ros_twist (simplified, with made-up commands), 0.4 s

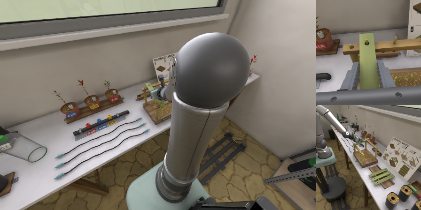R 490 -159 205, 86 -1 -51, -1 -100 0, 33. Base. Camera 0 108 661, 58 -36 -73, -53 -85 0

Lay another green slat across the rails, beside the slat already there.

twist: {linear: {x: -0.004, y: -0.001, z: 0.025}, angular: {x: 0.00, y: 0.00, z: 0.00}}
gripper: {position: 0.042}
cmd_vel: {linear: {x: 0.000, y: 0.000}, angular: {z: 0.000}}
